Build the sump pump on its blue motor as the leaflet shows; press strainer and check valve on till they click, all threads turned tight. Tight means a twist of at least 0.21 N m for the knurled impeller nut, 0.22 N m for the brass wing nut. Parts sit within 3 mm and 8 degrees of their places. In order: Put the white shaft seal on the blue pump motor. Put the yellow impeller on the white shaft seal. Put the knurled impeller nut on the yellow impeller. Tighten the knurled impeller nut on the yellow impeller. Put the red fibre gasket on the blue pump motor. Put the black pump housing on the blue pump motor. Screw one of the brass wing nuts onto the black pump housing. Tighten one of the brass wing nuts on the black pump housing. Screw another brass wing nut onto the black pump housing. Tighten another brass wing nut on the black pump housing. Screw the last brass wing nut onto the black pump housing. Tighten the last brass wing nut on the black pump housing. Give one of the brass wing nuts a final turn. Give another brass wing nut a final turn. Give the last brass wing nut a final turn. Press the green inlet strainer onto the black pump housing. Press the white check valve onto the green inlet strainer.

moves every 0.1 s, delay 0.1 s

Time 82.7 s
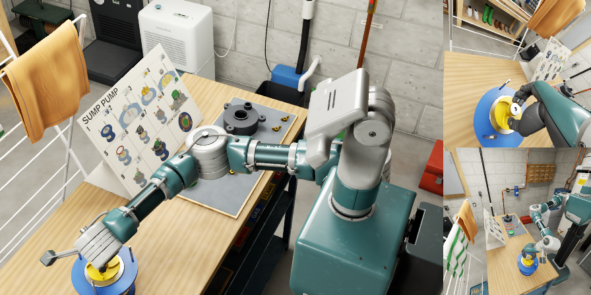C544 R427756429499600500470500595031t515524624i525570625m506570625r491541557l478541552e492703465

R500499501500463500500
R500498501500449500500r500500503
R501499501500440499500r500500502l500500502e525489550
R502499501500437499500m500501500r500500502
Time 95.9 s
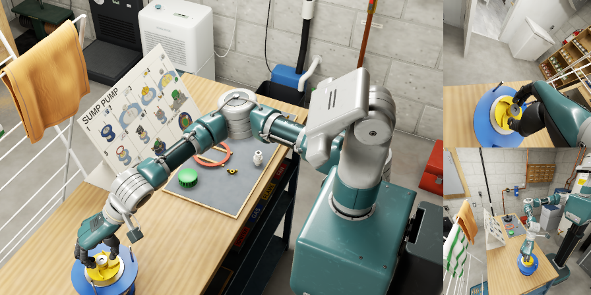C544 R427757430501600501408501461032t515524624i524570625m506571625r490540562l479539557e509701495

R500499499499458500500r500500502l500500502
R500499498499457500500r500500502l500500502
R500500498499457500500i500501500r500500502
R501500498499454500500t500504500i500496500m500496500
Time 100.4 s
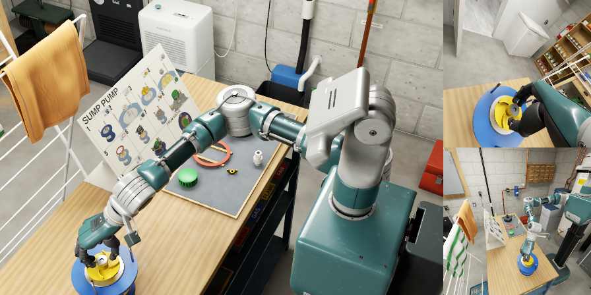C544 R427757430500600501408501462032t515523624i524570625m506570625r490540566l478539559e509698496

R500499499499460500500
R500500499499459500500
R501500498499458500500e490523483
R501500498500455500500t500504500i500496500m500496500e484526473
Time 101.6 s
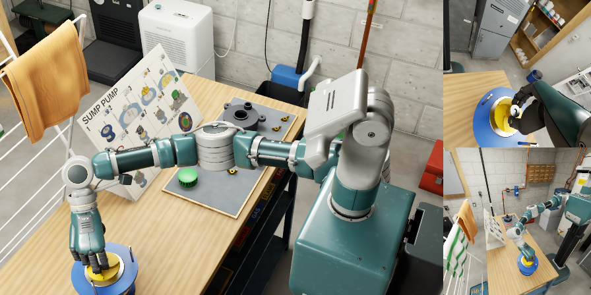C544 R427757430500600500514500401022t515527624i524564625m506565625r490540566l478540559e497707476

R501500500500552501500t502514496i499493498r500500497
R501500500500549501500t503514496i499492498m499492497r500500497l501500498e522493531
R500501500500546500500r500500497l500500498
R500501500501544500500r500500497l500500498e510490514
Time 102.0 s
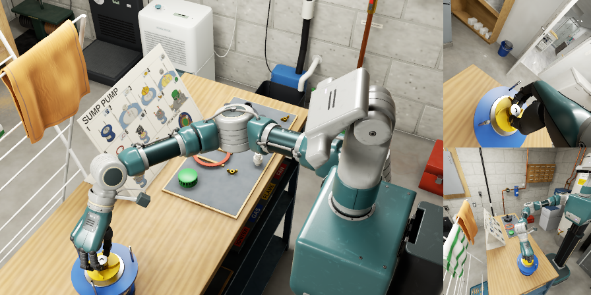C544 R427757430500600500449500414020t514529624i524564625m506565625r490540562l479540556e508708492

R500501500501543501500
R500500499501543501500r500501497l500501498
R501500499500546501500
R501500499500550500500
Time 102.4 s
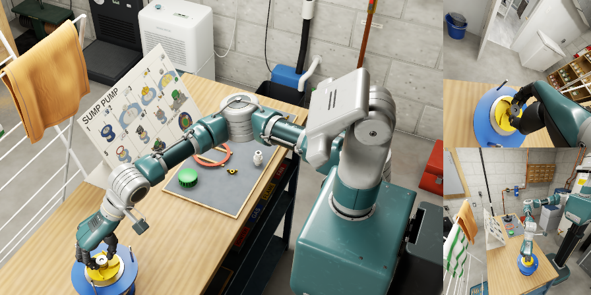C544 R427757430500600500410500457020t515529624i525564625m506564624r490540559l478540553e510704496

R500500498501554500500i498491497r500501499l500501498
R500500498501559500500
R500500497501562501500
R501500497501564500500r500501499e471509448
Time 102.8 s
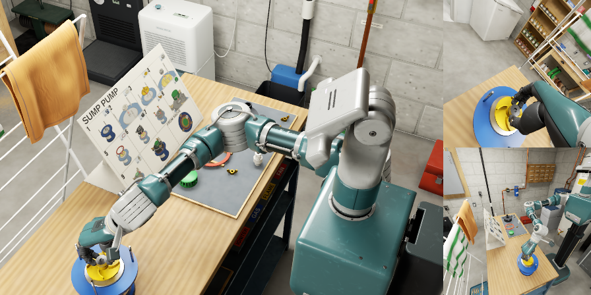C544 R427757430500600500404500528020t515529624i524564625m506564624r490541557l478541551e504707487

R501500497501558500500t501507498i499496499m500497499r500501500e475503451
R502500497501546500500t501500500i500501500m500499500r500499500e480491461
R502499498t501499500m500501500r500499501e488481481
R502498499500497499500t502498500i500502500e498480504
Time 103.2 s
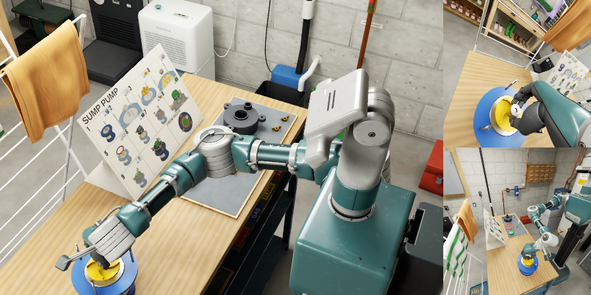C544 R426757430499600500451499587021t514529624i524564625m506565625r490541557l478542551e495708470

R501498500500471499500t501498500i500502500m500501499e509486526
R501498501499451499500t501497500i500502500m500501499
R501499501499440500500t500497500i500502500m500502499
R501499501499437500500
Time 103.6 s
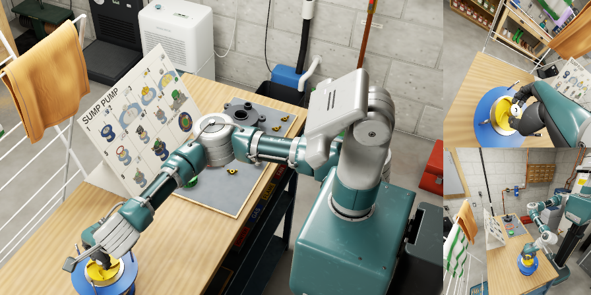C544 R427757430500600500428500570026t515526624i525567625m506568624r490541557l478542551e497702477

R501499501500439500500i500502500m500502500r500500503l500500503
R500499500500444500500i499502500m500501501l500499503
R499499500499449500500t500499500m500501501l501498505e517495521
R499499499499453500500t500499501r500499505l500499503
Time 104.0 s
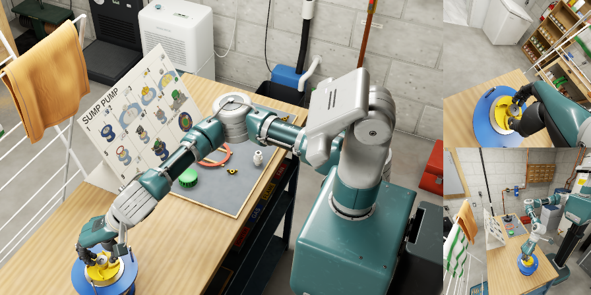C544 R427757430501600501400501495030t515524624i524570625m506570624r490541559l478541553e507701493

R499498500499456500500
R500499499499458500500r500500504l500500502
R500499500498459500500r500500502
R501500499499458500500r500500502
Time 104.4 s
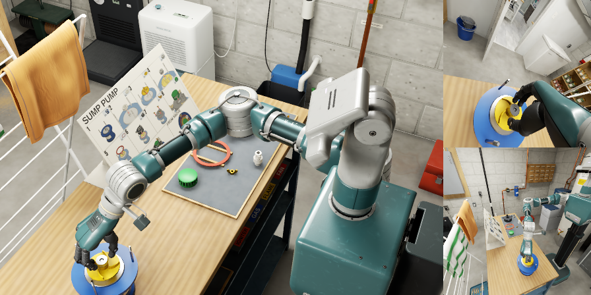C544 R427757431500600501426501433032t515523625i524570625m506570625r490540565l478540557e509702495

R501500498499457500500t500503500i500499500m501499500l501499502e486521478
R501500497500452500500t500506499i500496500m501496500
R501501498500447500500i500496500
R501500498499449500500t500505500i500496500m500499500l500500501
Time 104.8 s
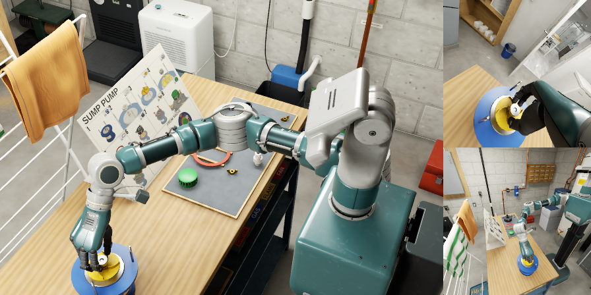C544 R427757431500600500470500405028t515526624i524569625m507569625r490540566l479539559e505707488

R501500498499457500500t500499500i500499500
R502500498500472501500t500506498i500498499m499497499r500501499l500500499
R502500499501487501500t501513496i499495498m499494498r500500497l501500497
Rt501517495i499494498m500493497
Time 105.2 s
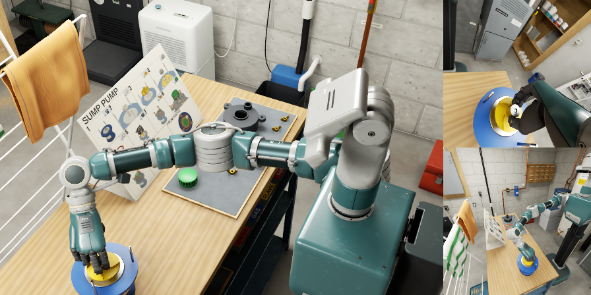C544 R427757431500600499529499404023t516528624i524565625m506566625r490540566l479539559e495706471

R501499499m500494498r500500497l501501497
Ri499494499m500493498r500500497
Rr500500497l500500498
Rr500500497l500500498
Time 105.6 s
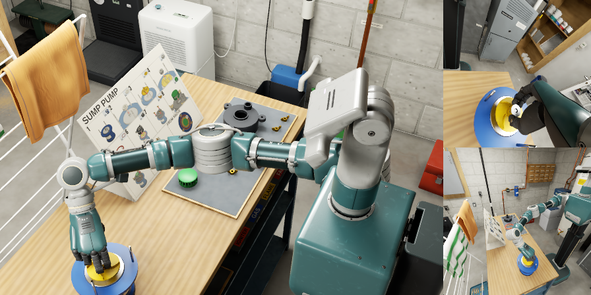C544 R427757431500600500530500405021t516529624i523564624m506565624r491540562l479540556e495706470

R501500499500502500500t501520494i499492498m500491497r500500497l500500498
R500500499500510500500t503532487i498486495m499486494l500501498
R500500499501521500500t503535484i498484494m499484492r499501498
R500501500501536500500t504536483i498483493m499482492l500501499e522507538
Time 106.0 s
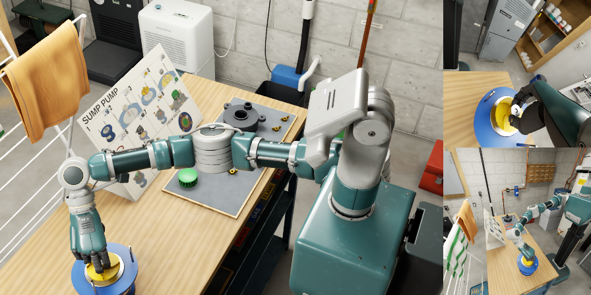C544 R427757431500600500525500403020t516530624i523564625m506565625r491540559l479540553e495706472

R500501500501548500500i498483494l500501499
R500501500500552501500r500501499l500501499
R499501500500550501500l500501499
R499501499500548501500e517488525
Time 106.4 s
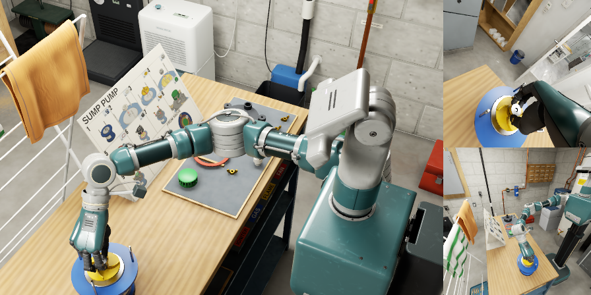C544 R427757431500600500461500408017t512531623i525563624m505565625r490541557l478541552e507708491

R499501499501546500500t509534484m500481491r500501499e511489516
R499501500501544500500e508506507
R499502500501547500500t513535484r500501499e506529496
R499501501501551500500e500529489
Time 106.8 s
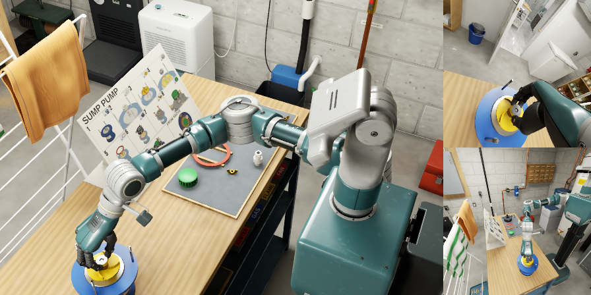C544 R428757430500600500420500441017t508532623i525561624m506566625r490542556l478542551e510707495

R499501501501545501500t517535484m499479491r500501499
R499500501502534501500t520534484i495484494
R501500498501519500500i495481492m500485493
Rt518532485i495478491m501492497
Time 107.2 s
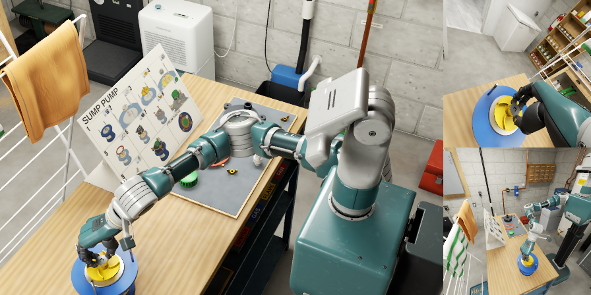C544 R427758432499600500400499498009t509535622i525565626m505554621r490543556l478542551e510715491

Rt517528487m501499500
Rt517526488m500501501
Rt516522490i497483494m500504502
Rt516520491m500504502
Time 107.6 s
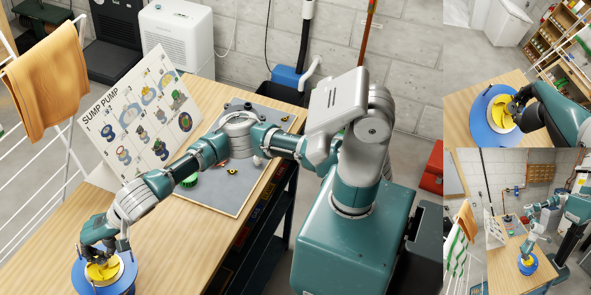C544 R427758433499600500400499502007t511537622i524566625m506553621r490543556l478542551e510715491

Rt516517493i497482493m500499499
R500499491t509510497i499489497m500498499
R500497492t501501500i500499500m500499500
R501495493t500500499i501501500m500501500
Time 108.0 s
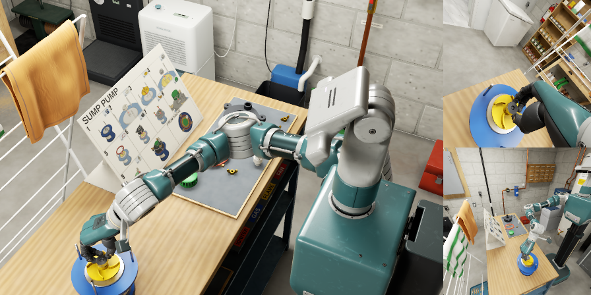C544 R427758432499600500400499502010t511535622i523566625m506554621r490543556l478542551e509715491

R502492495t502500499i500502500m500502500
R502489496t503500500i500502500m500503500
R501487498t503499500i500502500
R501490499t503491501i500507500m500509501r500499502l500499501
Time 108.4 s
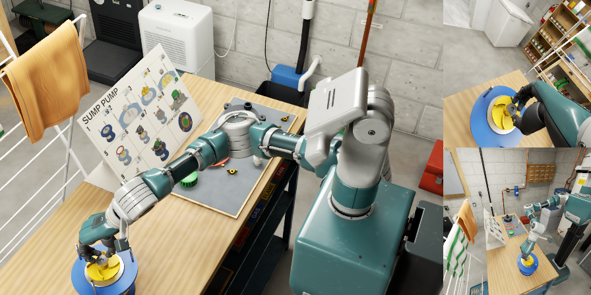C544 R427755432499600500400499501015t510533622i523568626m506559623r490543556l478542551e509714491

R501493501t503489502i500506500m501512502r500498506l500500503
R501496502i500502499r500499505l500499504
R500498501t502495501i500498500m500506502r500499503l501498506
Ri500498500r500500502
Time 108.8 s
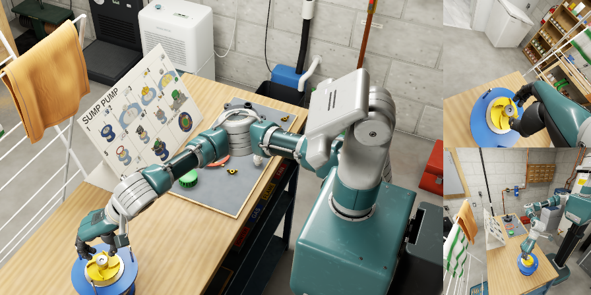C544 R427752432499600500400499501033t513524624i523574625m506569624r490541560l478541554e509713492

Rr500500502
Rr500500502l500500502
Rr500500502
Rr500500502
Rr500500502
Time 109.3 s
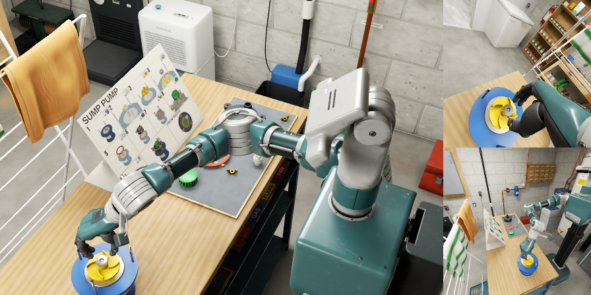C544 R427752432500600500400500501035t514522624i523572625m506572626r490541564l478539559e509713492

R501499498500495500500
R500499498500488500500r500499501
R500499499500477500500
R500500499500467500500
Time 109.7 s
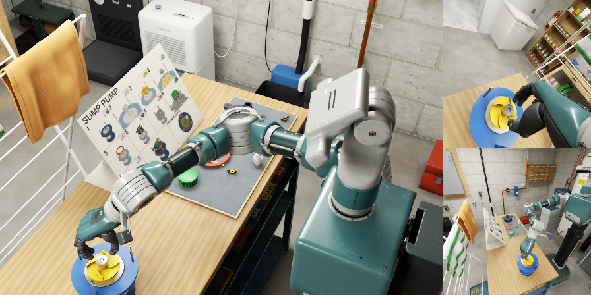C544 R427752432500600500400500490035t514522624i523572625m506572626r490540566l479539559e510713492

R500500498500459500500e504490508
R500499498500455500500
R500499498500453500500
R500499496499452500500
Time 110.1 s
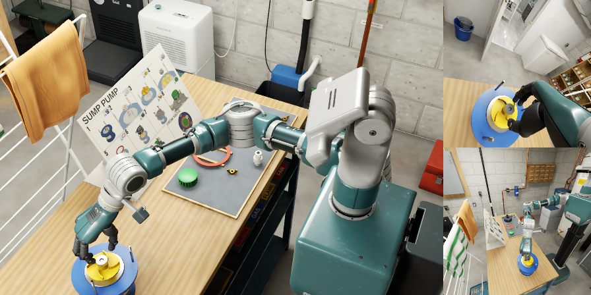C544 R427752432500600500421500439035t514522624i523572625m506572626r490540566l479539559e511709495

R500499496499451500500
R501499496499448500500e475495470
R501499496500448500500e471489463
R501498497500452501500e469488458
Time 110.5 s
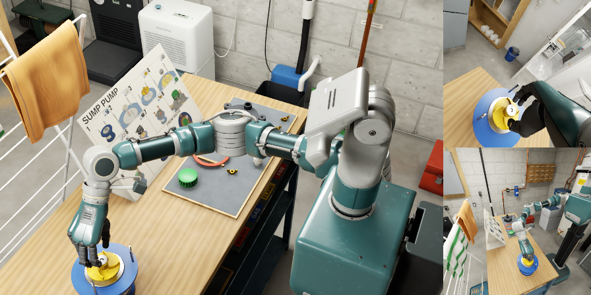C544 R426752431500600500486500401035t514522624i523572625m506572626r490540566l479539559e502708484

R501499497499460500500
R502499498500472500500
R502500498500483500500
R501499499501492500500
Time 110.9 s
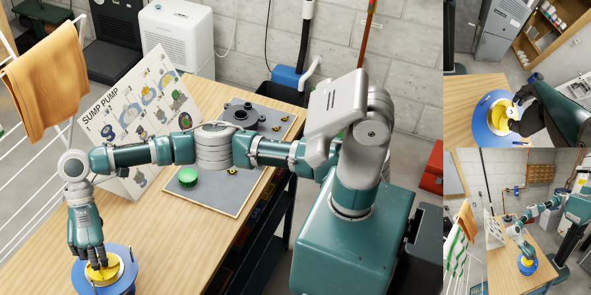C544 R426752431500600500526500403035t514522624i523572625m506572626r490540566l479539559e495706473

hold
hold
hold
R501502499
R501504499
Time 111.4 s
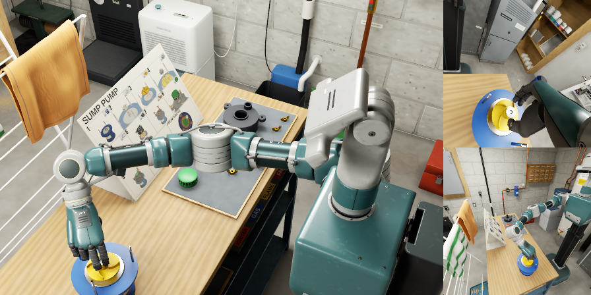C544 R426752431500600500530500405035t514522624i523572625m506572626r490540566l479539559e494705470

R501507499e500499498
R501509499e500499498
R501510500e501500498
R502510499e500501498
